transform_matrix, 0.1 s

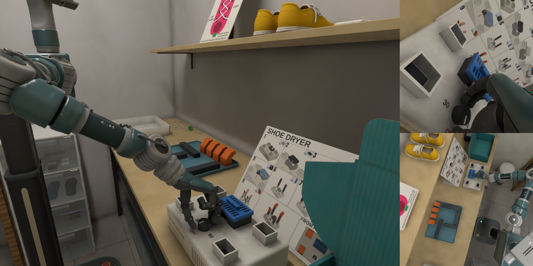R 347 -569 96, -1 -38 -92, 100 0 -1, 39, tips 16 20 125, 24 73 126, 6 74 125, -10 40 62, -21 39 57. Base. Camera 93 -1032 497, 45 84 -30, 88 -48 -1
matrix: -0.004 1.000 -0.012 0.347 0.925 -0.001 -0.380 -0.569 -0.380 -0.013 -0.925 0.096; gripper: 0.039; thumb: 0.016 0.020 0.125; index: 0.024 0.073 0.126; middle: 0.006 0.074 0.125; ring: -0.010 0.040 0.062; little: -0.021 0.039 0.057
base: 0.000 0.000 0.000

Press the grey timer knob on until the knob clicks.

matrix: 0.009 1.000 -0.014 0.346 0.927 -0.014 -0.375 -0.569 -0.375 -0.009 -0.927 0.113; gripper: 0.037; thumb: 0.015 0.021 0.124; ring: -0.010 0.040 0.063; little: -0.021 0.039 0.059
